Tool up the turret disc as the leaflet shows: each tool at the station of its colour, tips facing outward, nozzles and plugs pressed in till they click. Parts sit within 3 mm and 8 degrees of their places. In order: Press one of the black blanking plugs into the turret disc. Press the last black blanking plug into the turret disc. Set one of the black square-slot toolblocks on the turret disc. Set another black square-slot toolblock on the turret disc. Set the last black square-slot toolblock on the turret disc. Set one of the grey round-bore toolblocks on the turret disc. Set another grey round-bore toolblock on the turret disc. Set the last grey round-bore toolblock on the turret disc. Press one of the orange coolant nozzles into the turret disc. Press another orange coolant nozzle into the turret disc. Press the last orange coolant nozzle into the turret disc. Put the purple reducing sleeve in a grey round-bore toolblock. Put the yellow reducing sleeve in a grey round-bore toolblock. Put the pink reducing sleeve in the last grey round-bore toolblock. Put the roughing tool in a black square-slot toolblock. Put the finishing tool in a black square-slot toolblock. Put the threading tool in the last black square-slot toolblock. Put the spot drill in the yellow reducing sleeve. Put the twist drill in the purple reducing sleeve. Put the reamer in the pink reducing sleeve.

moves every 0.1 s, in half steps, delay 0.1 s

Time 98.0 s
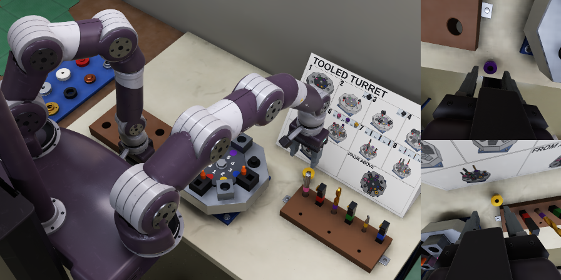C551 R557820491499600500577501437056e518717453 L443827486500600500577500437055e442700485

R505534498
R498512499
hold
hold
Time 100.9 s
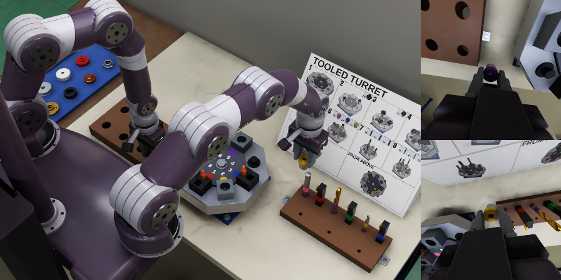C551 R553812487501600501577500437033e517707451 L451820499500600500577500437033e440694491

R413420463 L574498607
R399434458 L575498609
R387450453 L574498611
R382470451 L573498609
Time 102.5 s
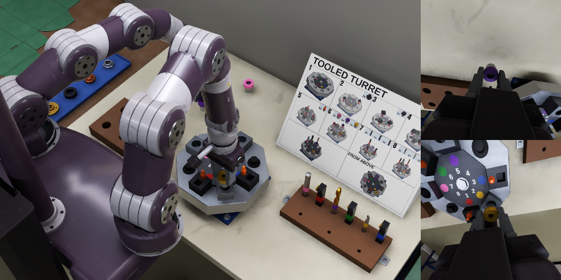C551 R500802465500600500577500437033e489678446 L485819548501600500578499437033e447716512

R500504500
R500508500
R499508497
R499508497
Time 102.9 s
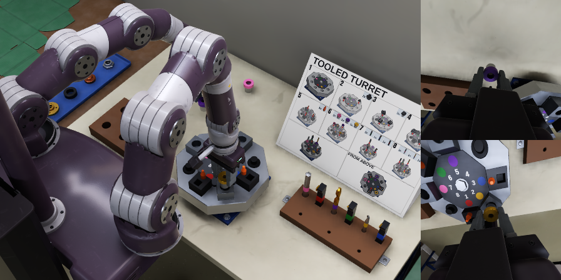C551 R500803465500600500577500437033e490679446 L485820548501600500578499437033e447716512

R499510497
R499510497
R498508499
R498508499
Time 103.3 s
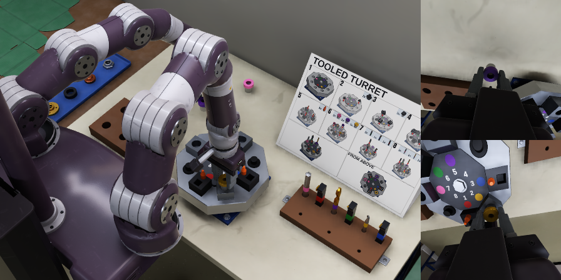C551 R501806465500600500577500437033e491682447 L485819548501600500578499437033e447716512

R499508497
R499508497
R499510497
R498510499
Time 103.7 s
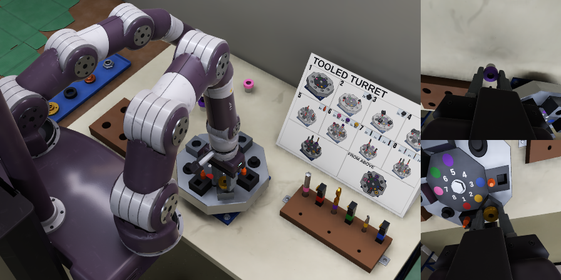C551 R500808465500600500577500437033e491684448 L485819548501600500578499437033e447716512

R498508499
R498508499
R499506497
R499502497
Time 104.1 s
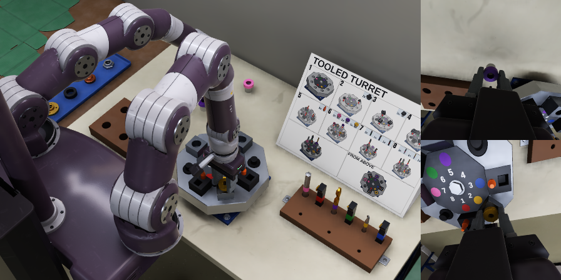C551 R500811465500600500577500437033e492686450 L485819548501600500578499437033e447716512

hold
hold
R499500497500500500512
R499496497 L499494497
R499476497 L503478493
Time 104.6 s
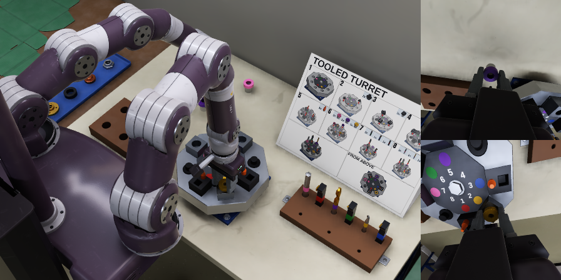C551 R500811465500600500577500437042e492686450 L485820548501600500578499437033e447716512

R501450498 L509456484
R511422487 L520440461
R524402471 L535434439
R541404450 L550442419
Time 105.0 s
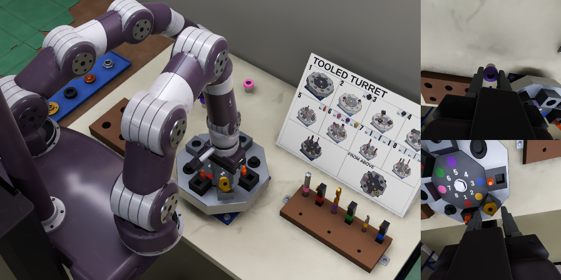C551 R502801465500600500577500437045e490678444 L487812544501600501578499437033e448708509

R560418431 L557456406499500502500
R575436420 L561472401
R579454415 L563484400
R583470410 L562494404
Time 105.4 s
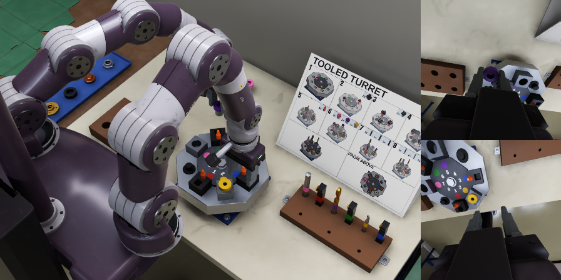C551 R514783451500600501577501437045e492664428 L499802525500600501578500437033e454700497

R582484408498500499500 L554498414
R581492410 L539500434
R574498417 L526500456
R556500436 L511500478
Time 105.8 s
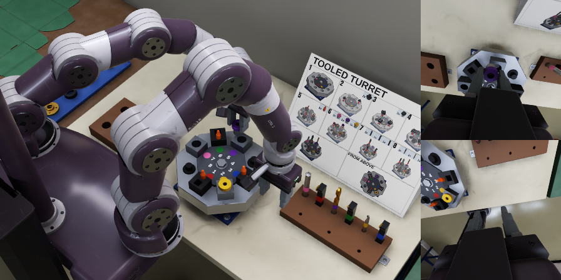C551 R532779432499600502577502437045e500662415 L511802507500600501578500437033e460701486

R537500456 L500498494
R518500477
hold
hold
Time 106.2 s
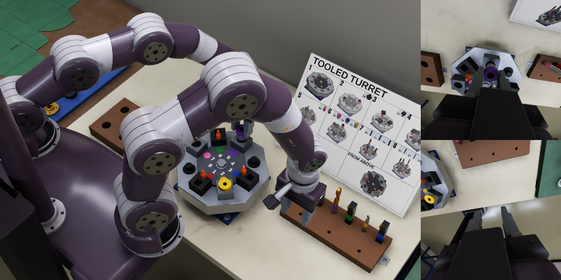C551 R541780422500600501577501437045e505664410 L513802504501600500578500437033e461702485

R498498499
hold
hold
R496498500
hold
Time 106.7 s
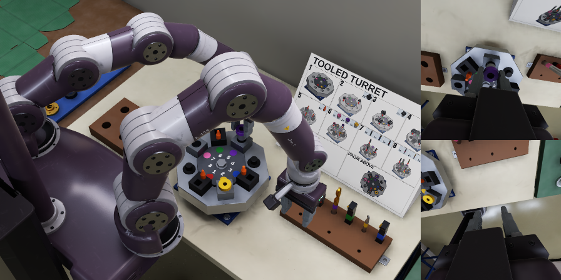C551 R541780422500600500577500437045e505664410 L513802504501600500578500437033e461702485

R496496500
hold
hold
hold
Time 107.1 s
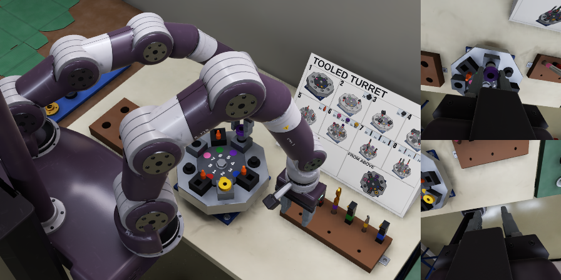C551 R541779422500600500577500437045e505663410 L513802504501600500578500437033e461702485

L498500499
L496504499
L496506500
L496508500
L497508501
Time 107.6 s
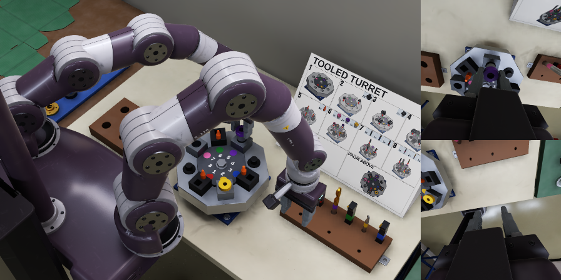C551 R541779422500600500577500437045e505664410 L513803504500600500578500437033e461703485

L498510499
L498508499
L496508499
L496508499
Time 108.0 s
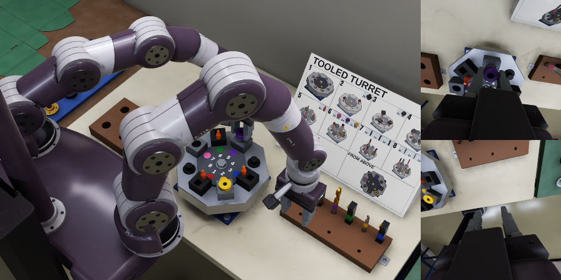C551 R541779422500600500577500437045e505664410 L513806504500600500578500437033e462705485

L498510499
L498510499
L496508499
L496506499
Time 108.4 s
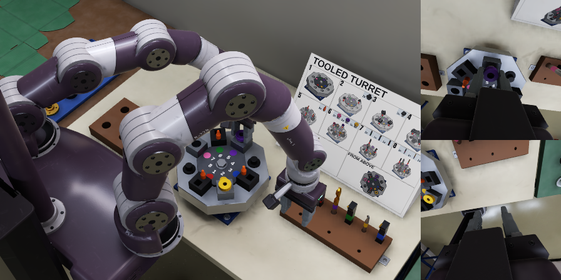C551 R541779422500600500577500437045e505664410 L513809504500600500578500437033e462707485

L496508499
L498508499
hold
hold
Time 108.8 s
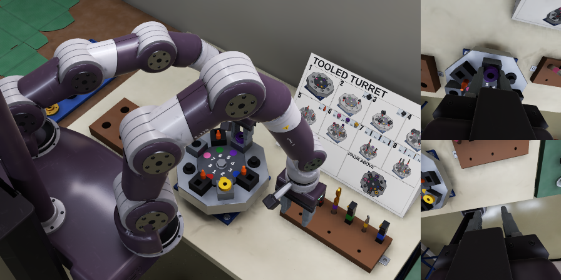C551 R541779422500600500577500437045e505664410 L513811504500600500578500437033e463708485

L496498499500500500512
L496496499
L497474501
L497452503
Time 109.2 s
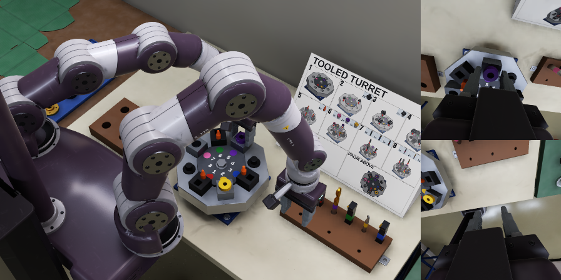C551 R541779422500600500577500437045e505664410 L513811504500600500578500437045e463708485

L491446507
L484456519500500500511
L466476547
L448496576
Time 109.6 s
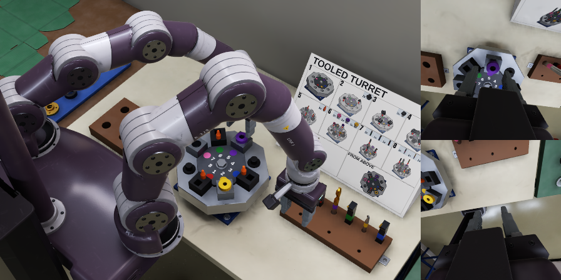C551 R541779422500600500577500437045e505664410 L511801506501600501577500437056e460700486

L435512599
L427524607
L427540609
L432556602
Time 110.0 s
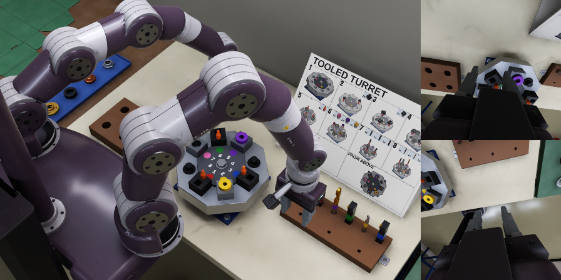C551 R541779422500600500577500437045e505664410 L499803526501600500577499437056e454700498

L442576587
L453586570
L470578542503500499500
L484558517
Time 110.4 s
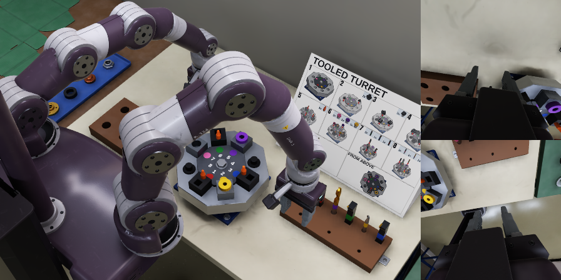C551 R541779422500600500577500437045e505664410 L486818545500600499577500437056e448715510

L494530504
L498510499
hold
hold
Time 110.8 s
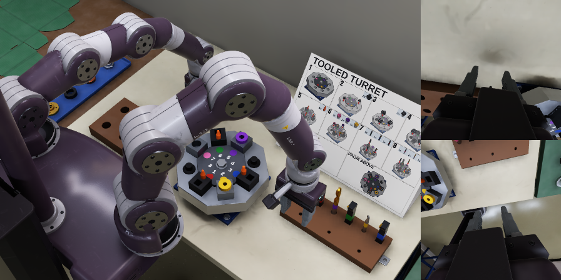C551 R541779422500600500577500437045e505663410 L485827548500600500578500437056e447723512

hold
B507499500
B518497500
B531496499
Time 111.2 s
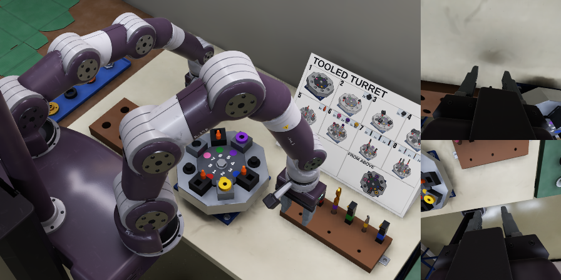C551 R542779423500600500577500437045e505664411 L486826549501600501577500437056e448723512

B541494499
B549493499
B553492500
B556492499
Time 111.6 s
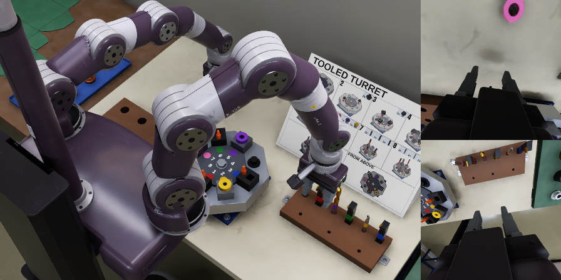C551 R556779436500600500577500437045e518664422 L500827562501600501577500437056e460723524

R496498499 B552492499
B546493499
B538495500
B529496500
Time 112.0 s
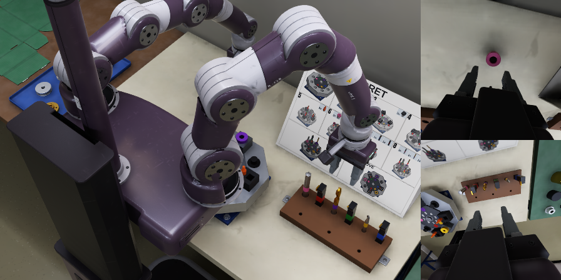C551 R573780450500600500577500436045e535664437 L517827576500600500577500436056e477723539

B516498500
hold
hold
hold
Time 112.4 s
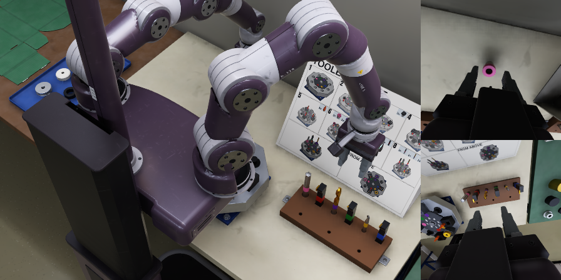C551 R577780454500600500577500436045e540663442 L521827580501600501577500436056e483722544

hold
hold
hold
hold
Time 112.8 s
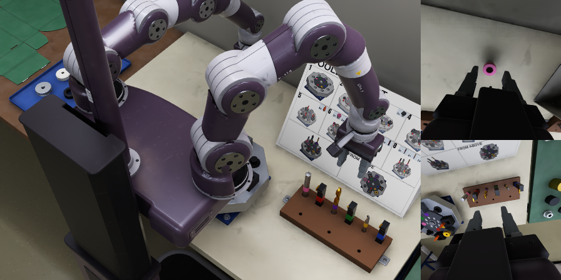C551 R577780454500600500577500436045e541664443 L521827580501600501577500436056e483723544

hold
L493502497
L490510498500498500500
L492520499
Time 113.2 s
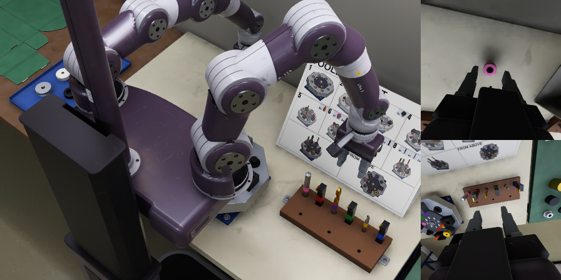C551 R577779454500600500577500436045e540664443 L521827580501600501577500437056e483723544

L496524499
L498522499
L498514499
L496508499
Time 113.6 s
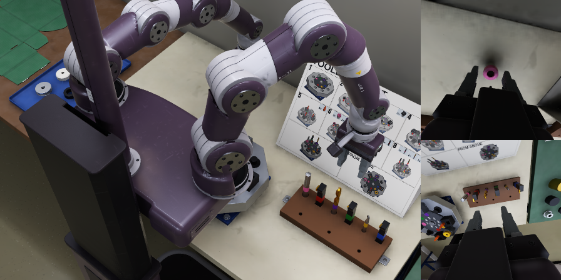C551 R577779454500600500577500436045e540664443 L520833580500600500578500437056e483727544

L496502499501500498466
L498500499
hold
hold
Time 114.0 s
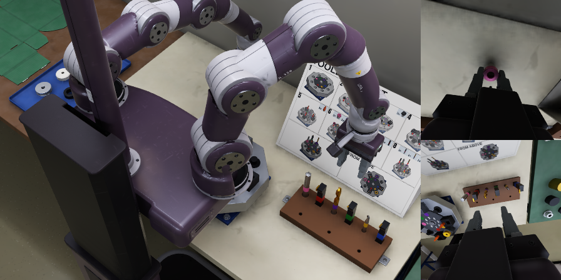C551 R577779454500600500577500436045e540664443 L520833580501600501578500437033e483728545

R499498504500500500485 L498494499
R505490519 L497474497
R515484538 L497448492
R527494567 L493418480
R538508593 L489396463
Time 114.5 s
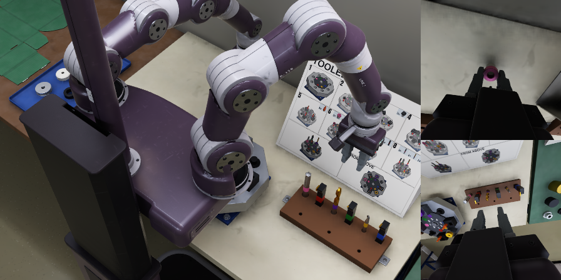C551 R579778459500600500577500436030e541664445 L520828579501600501578500437033e483722544

R542526605 L484388442
R541544602 L479398423
R535560589 L475412406
R529572574 L471422394
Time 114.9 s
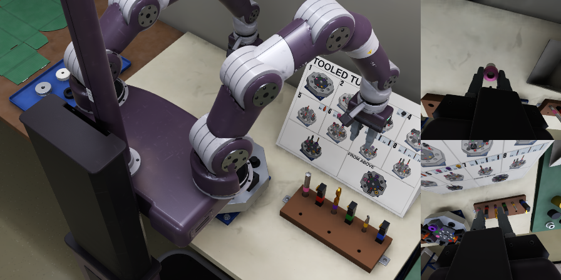C551 R588783480499600499577500436030e548673457 L517807568502600502578500437033e481696537

R517564543503498497500 L468440386
R505550519 L466456381
R500526504 L466472381
R498506499501500498500 L468484391
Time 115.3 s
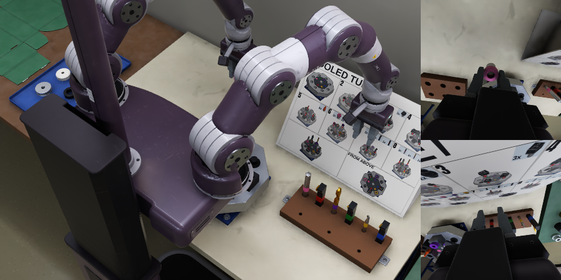C551 R592797491500600500578500437030e554687466 L511794544502600502578500437033e478678523

L477494418
L485498447
R497500501 L491500475
L494500493499500502500
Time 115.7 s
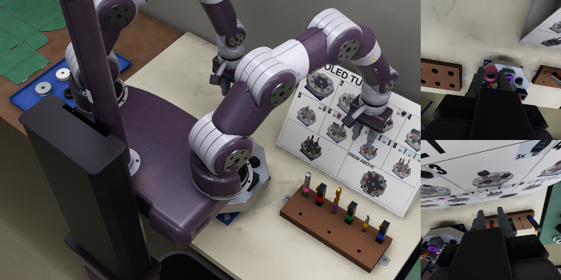C551 R592798491500600500578500437030e555688466 L507792526501600501578500437033e477672513

L496498499
hold
hold
hold
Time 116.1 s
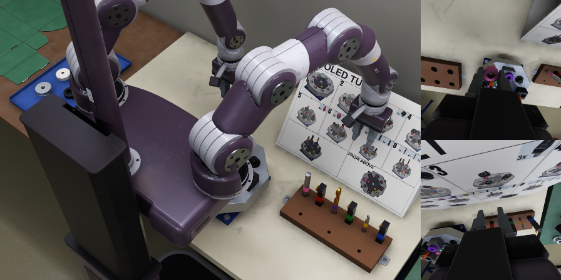C551 R592798491500600500578500437030e554688466 L506792525500600501578500437033e477672512

B496500500
B485502500
B470504500
B457506500
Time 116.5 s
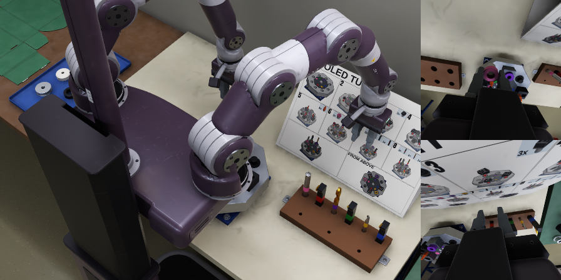C551 R591799490500600500578500437030e552687464 L505793524500600500578500437033e475672510

B448507500
B446507500
B451506500
B462505500
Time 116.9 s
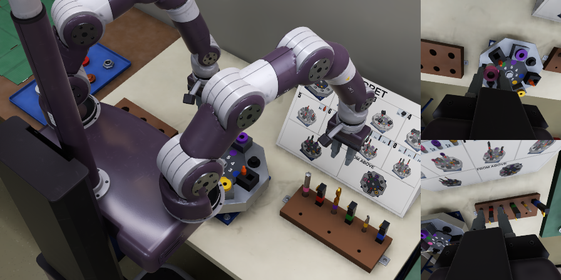C551 R574798474501600500578500437030e537687450 L488792508501600501578500437033e459672496

B476503500
hold
hold
hold
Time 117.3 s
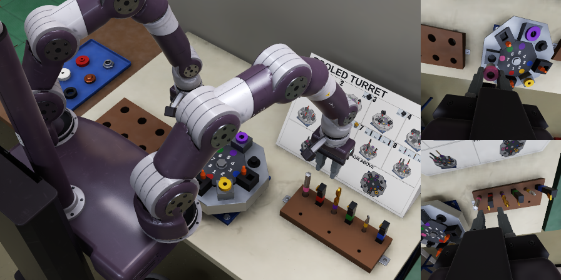C551 R566798466501600500578500437030e529688442 L480792501501600501578500437033e451673488

hold
hold
hold
R496496499
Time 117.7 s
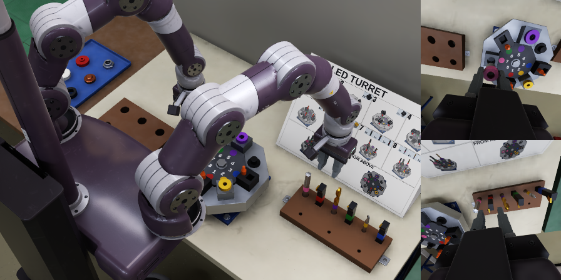C551 R567798467500600500578500437030e529687442 L481792502500600501578500437033e451672489

hold
hold
hold
R496502500 L496510499
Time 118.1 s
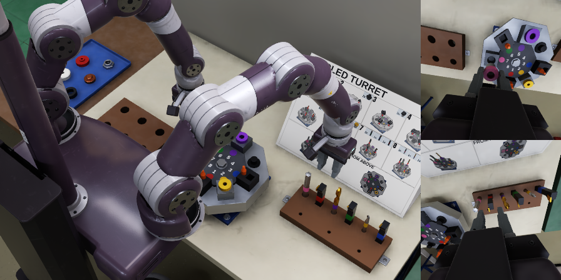C551 R567798467500600500578500437030e529688442 L481792502500600501578500437033e452672489

R497512503 L499526497
R499530504 L498542499
R499544504 L498546499
R497544501 L500530500
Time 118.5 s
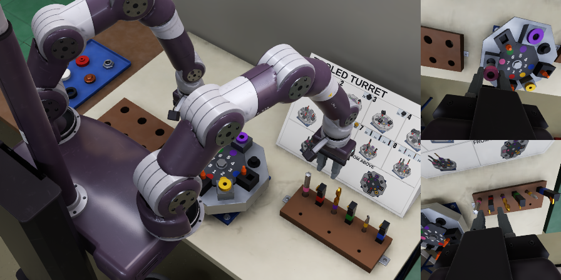C551 R567802468500600500578500437030e530690444 L481798501500600501578500437033e455677490

R496534499
R496516499
hold
hold
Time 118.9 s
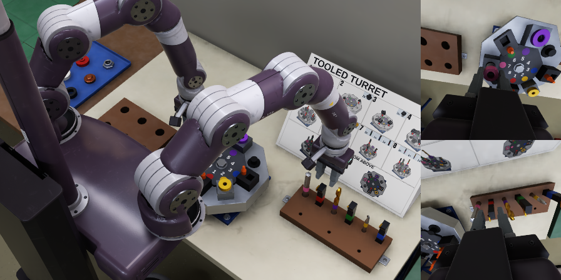C551 R567810468500600500578500437030e532696445 L481802502501600501578500437033e456680490

hold
L497500501
L496504499
L494506498
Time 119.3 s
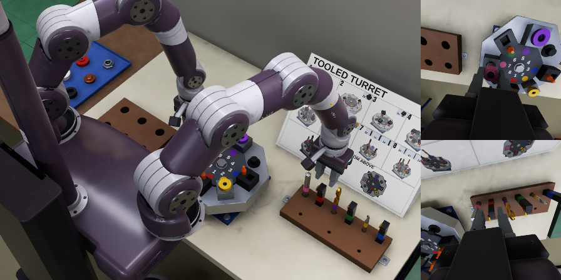C551 R567810468500600500578500437030e532696445 L481802502500600501578500437033e456680491

L496508499
L498508499
L498510499
L496510499
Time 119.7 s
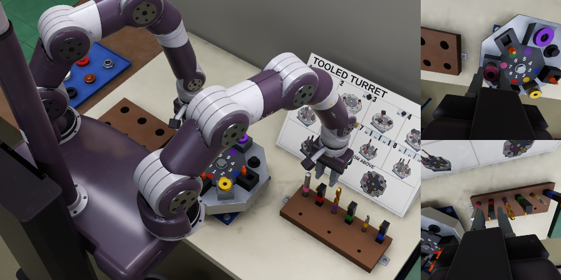C551 R567810468500600500578500437030e532696445 L481804501500600501578500437033e457682491

L496508499
L497508501
L497510501
L498510499
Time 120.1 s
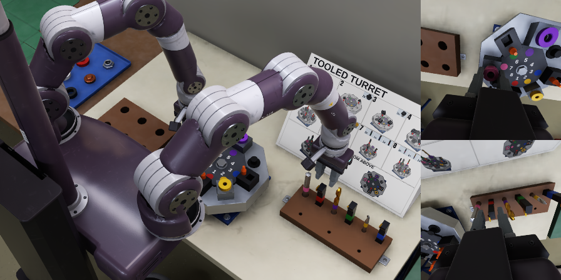C551 R567810468500600500578500437030e532696445 L481807501501600501578500437033e458684491

L498508499
L496508500
L496510500
L498510499
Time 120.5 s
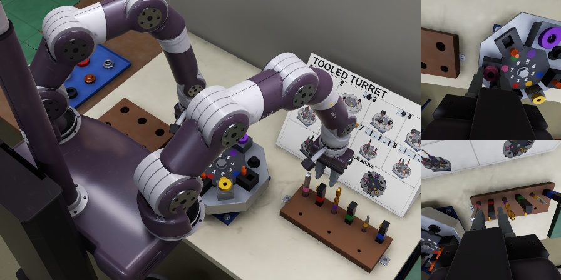C551 R567810468500600500578500437030e532696445 L481809501500600501578500437033e459686492

L498508499
hold
hold
R496522499
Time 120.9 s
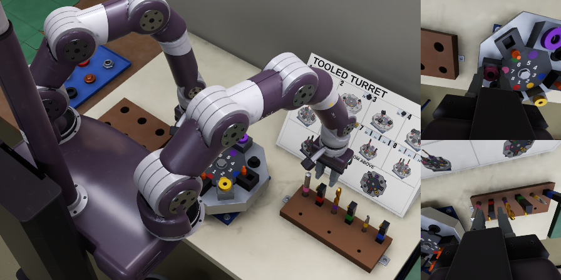C551 R567810468500600500578500437030e532696445 L481811501501600501578500437033e460687492

R494544498501502498500
R496542499
R498528499
R496516499
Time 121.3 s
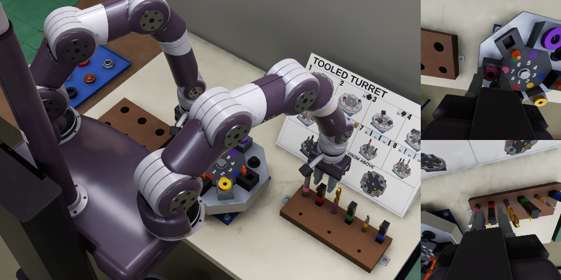C551 R567817468501600500577500436030e533702446 L481811501501600501578500437033e460687492

R496506499500500500477 L497500501500500500512
hold
R498498499
hold
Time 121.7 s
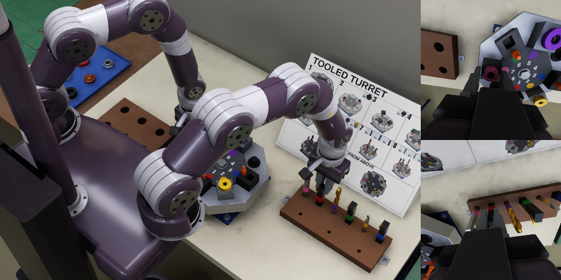C551 R566819467501600500577500436015e534704446 L481811501501600501578500437045e460687492

R498494499 L496496499
R498472499 L496474499
R498446499 L496448500
R496424500 L482420508
